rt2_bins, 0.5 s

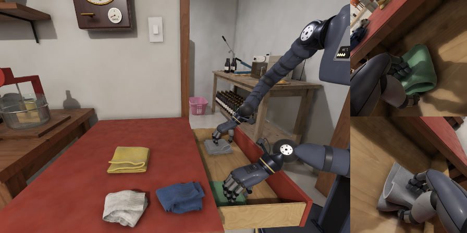R 449 -227 704, 7 0 -100, 100 2 7, 50, tips 14 14 124, 21 79 125, 4 80 126, -13 80 122, -27 82 109. L 501 113 698, 14 1 -99, -99 -2 -14, 51, tips 15 -14 124, 22 -80 125, 4 -80 125, -12 -81 121, -28 -82 109. Base. Camera 720 548 1161, -1 -94 -35, -100 2 -3

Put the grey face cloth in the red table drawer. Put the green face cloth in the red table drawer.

0 126 128 128 128 130 128 101 129 126 128 128 130 128 128 130 128 128 131 128 128 130 128 133 128 128 128 128 128 115 128 128 128 127 128 129 129 129 128 128 128 128 128 128 128 128 128 128
